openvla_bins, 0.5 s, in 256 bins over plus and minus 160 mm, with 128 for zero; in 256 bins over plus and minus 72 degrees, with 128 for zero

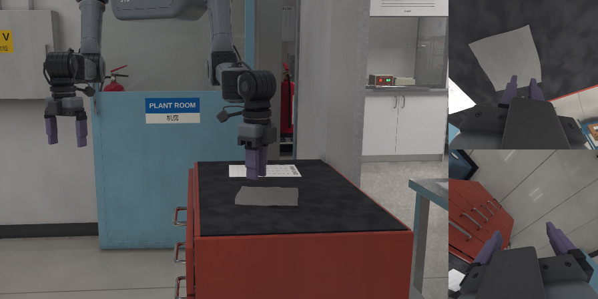R -437 -24 1283, 0 98 20, -91 -8 41, 94. L 77 55 1108, 1 97 22, -56 19 -80, 27. Camera 1271, -1 -98 -20

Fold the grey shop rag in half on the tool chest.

128 128 128 128 128 128 255 149 147 97 128 86 119 73
